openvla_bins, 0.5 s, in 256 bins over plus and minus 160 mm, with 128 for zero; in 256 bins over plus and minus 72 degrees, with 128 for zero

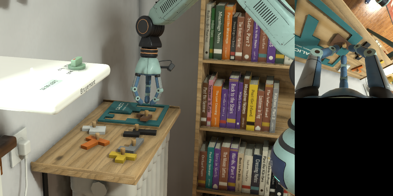R -2 8 1685, -5 99 16, -6 15 -99, 27, tips 0 -22 147, 19 11 147, -19 10 146. Camera 1443, 1 -95 -31

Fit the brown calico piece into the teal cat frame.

129 140 129 128 128 128 49 128 128 128 128 128 128 128 128 128
